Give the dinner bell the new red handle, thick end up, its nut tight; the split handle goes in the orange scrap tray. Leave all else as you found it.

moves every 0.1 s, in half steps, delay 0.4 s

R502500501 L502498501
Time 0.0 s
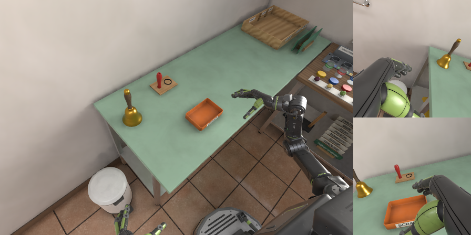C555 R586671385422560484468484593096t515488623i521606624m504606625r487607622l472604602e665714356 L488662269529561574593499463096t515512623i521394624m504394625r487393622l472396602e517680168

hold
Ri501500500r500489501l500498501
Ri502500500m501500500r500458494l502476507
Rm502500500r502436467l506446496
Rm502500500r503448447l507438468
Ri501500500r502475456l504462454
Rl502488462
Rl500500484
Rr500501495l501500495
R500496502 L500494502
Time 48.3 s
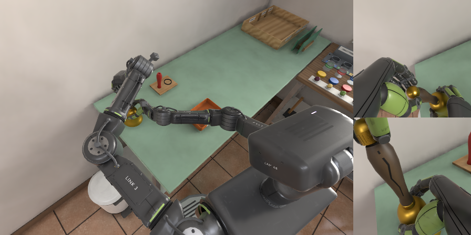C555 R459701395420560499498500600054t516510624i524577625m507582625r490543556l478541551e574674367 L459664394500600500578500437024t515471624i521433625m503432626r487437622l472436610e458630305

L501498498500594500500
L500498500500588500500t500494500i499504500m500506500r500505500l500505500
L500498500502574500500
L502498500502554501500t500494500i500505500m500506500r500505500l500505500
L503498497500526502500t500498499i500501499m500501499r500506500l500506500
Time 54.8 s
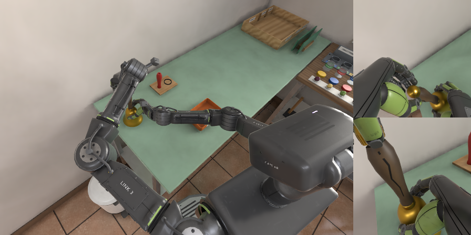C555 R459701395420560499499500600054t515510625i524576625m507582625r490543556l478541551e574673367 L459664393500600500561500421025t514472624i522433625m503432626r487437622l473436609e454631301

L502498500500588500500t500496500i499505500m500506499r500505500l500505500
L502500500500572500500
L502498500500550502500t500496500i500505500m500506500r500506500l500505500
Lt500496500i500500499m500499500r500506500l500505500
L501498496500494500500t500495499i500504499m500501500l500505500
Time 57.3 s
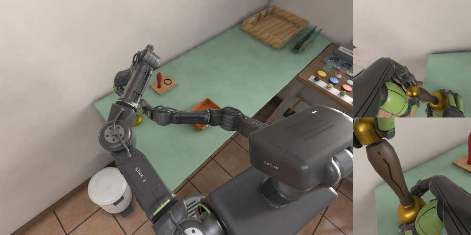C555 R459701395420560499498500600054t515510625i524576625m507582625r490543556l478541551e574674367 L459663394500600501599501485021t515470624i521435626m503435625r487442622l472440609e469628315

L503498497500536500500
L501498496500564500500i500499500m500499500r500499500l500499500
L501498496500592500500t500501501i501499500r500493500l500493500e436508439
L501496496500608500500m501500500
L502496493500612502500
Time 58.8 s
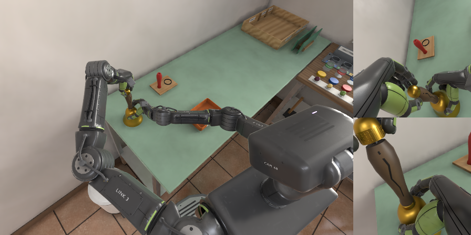C555 R458701395420560499498500600054t515510625i524576625m507582625r490543556l478541551e574674367 L459663393500600500458500409023t515472624i521435626m504434626r487434622l472432609e453637300

L503498497500456500500t501484494i499512496m500506498
L503496497500434500500t501489497i499508498m500504499
L502496500500416500500t502489497i499509498m501505499
L504496501500408500500t502487496i499510497m501506498
L504496501500404500500t502486495i499511496
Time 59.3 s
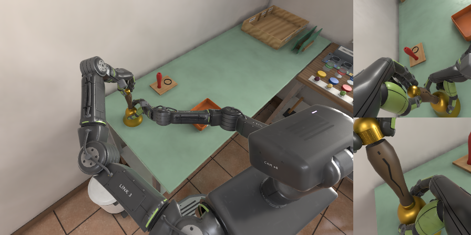C555 R459701395420560499498500600054t515510625i524576625m507582625r490543556l478541551e574674367 L459664393500600500448500415018t515469624i521437626m504436625r487443622l472441609e456636304

L504498501500400500500
L505498503500394500500
L505496503500390498500
L505496503501388498500
L503498503500394500500
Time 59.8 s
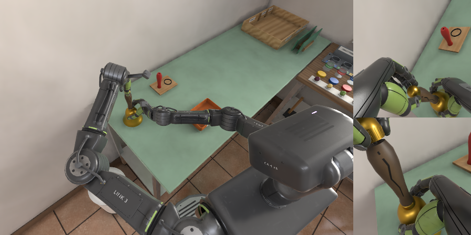C555 R458701395420560499498500600054t515510625i524576625m507582625r490543556l478541551e574674367 L459664393500600500525500403017t515468624i521437626m504436626r487443622l472441609e450634296

L504496501500414500500
L504496499500440500500t502490498i500506499m500504499
L504498499t501498500i500501500m500501500
Lt500501500i500498500m500498500r500498500l500498500
L504498499500500498500t500503500i500496500m500496500r500496500l500496500
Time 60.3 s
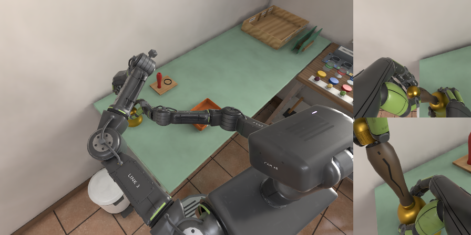C555 R458701395420560499498500600054t515510625i524576625m507582625r490543556l478541551e574674367 L459664394500600501594500467017t514469624i521438625m504437625r487443622l472441609e462630310

Lt500503500r500496500l500496500
hold
L501498498500506500500r500495500l500495500
L501498498500526500500t501501500r500492500l500492500e477496481
L501498498500552502500t501501500
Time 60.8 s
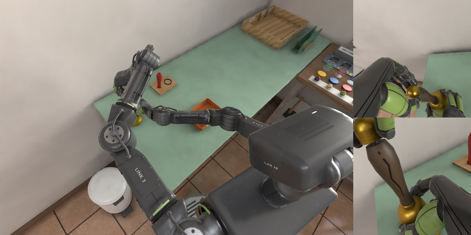C555 R459701395420560499499500600054t515510625i524576625m507582625r490543556l478541551e574674367 L459663394500600501599500485023t514471624i521434626m504433626r487440622l472439609e469629316

L501498496500582502500r500496500
L502500493498602500500t500501500
L501496496500610500500
L501496496500612500500e459520448
L501496496502606501500e469510458
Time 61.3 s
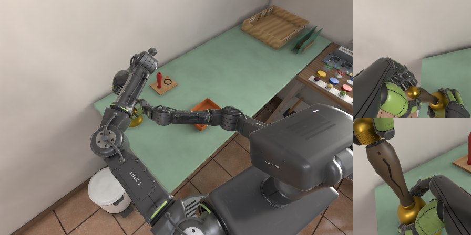C555 R459701395420560499498500600054t515510625i524576625m507582625r490543556l478541551e574673367 L459663394500600501591501459026t515473624i521433626m504432626r487432622l472430609e464629311

L501496498502600500500
L500496500502596500500
L500502498500594500500
L500498498500586500500t500496500i500507499m500506499r500506500l501505500
L502498500500570502500
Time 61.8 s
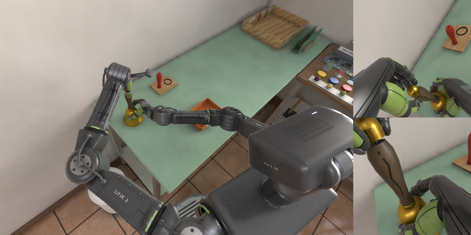C555 R459701395420560499499500600054t515510625i524576625m507582625r490543556l478541551e574674367 L459663392499600500515500401027t515474624i521433626m504432626r487431622l472429609e451634297

L504498499500548502500i500501500m500506500r500506500l500505500
Lt500497500m500499500r500506500l500505500
L501496496500492500500t501495499i499504499m500501499l500506500
L501498498502466500500t501491497i499507498m500503498
L504498499500442500500e470500462
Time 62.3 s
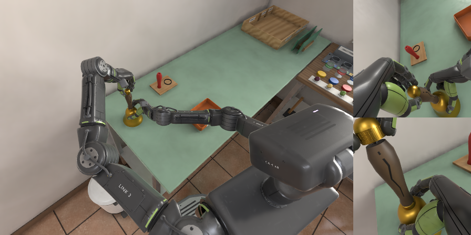C555 R458701395420560499498500600053t515510625i524576625m506582625r490543556l478541551e574673367 L459664393500600500443500418020t515471624i522436626m504436625r487436622l473434609e455636303

L504496499500422500500t501491497i500507498m501505498
L504496499500410500500t501490498i500508498
L504496501502406500500t501489497
L504496501501406498500t501487496i499510497m500506498
L504496501500402498500
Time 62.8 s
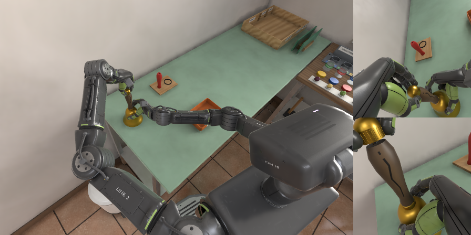C555 R458701395420560499498500600053t515510625i524576625m506582625r490543556l478541551e574673367 L459664392500600500466500406018t515469623i521436625m504436625r487441622l473440609e453636300

L505498503500394498500
L505498503500388500500
L503498503500388500500
L505498503500404500500
L504498501500426500500
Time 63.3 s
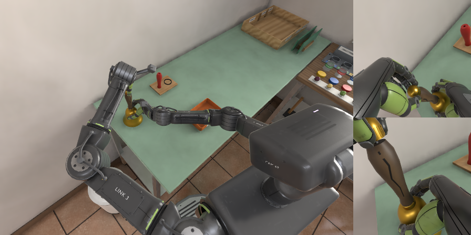C555 R458701395420560499498500600053t515510625i524576625m506582625r490543556l478541551e574673367 L459664393500600500552500414017t515468623i522436625m504436625r487441622l473440609e452631298

L504498499500456500500
L504498499498482500500
hold
hold
hold
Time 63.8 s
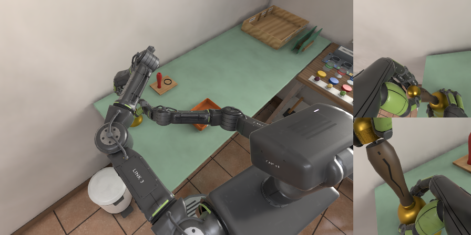C555 R458701395420560499498500600053t515510625i524576625m506582625r490543556l478541551e573673367 L459663394500600501598501482017t515469623i521437625m504437625r487441622l473440609e466628314

hold
hold
L502500501
hold
Li499508498
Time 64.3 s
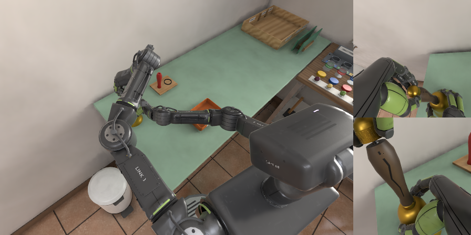C555 R458701395420560499498500600053t515510625i524576625m506582625r490543556l478541551e574673367 L459663394499600500599501486017t515469623i521437625m504437625r487441622l473440609e469628316

Lt502488497
Lt502491497i500506498m500504498
L504498499t502490497i500507498
L504494499t502488496i500508497m501505498
L504492499t502486496
L504488501
L504488501
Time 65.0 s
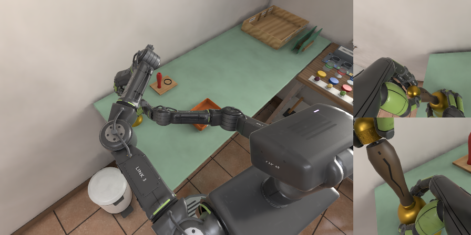C555 R458701395420560499498500600053t515510625i524576625m506582625r490543556l478541551e574673367 L459663394499600500599501486018t515469623i521437625m504437625r487441622l473440609e469628316

L502486500t501488497
L501490498t500490497i499508498
L501492498
hold
Lt501489497i499507498
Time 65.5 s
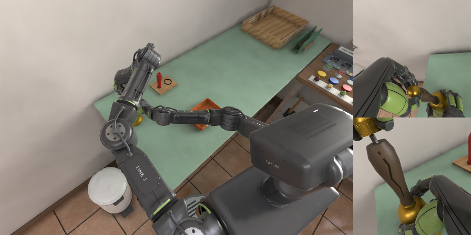C555 R458701395420560499498500600053t515511625i524576625m506582625r490543556l478541551e574673367 L460662394499600500599501485017t515468623i522436625m504436625r487441622l473440609e470627316

hold
hold
hold
L501498498
L499498496
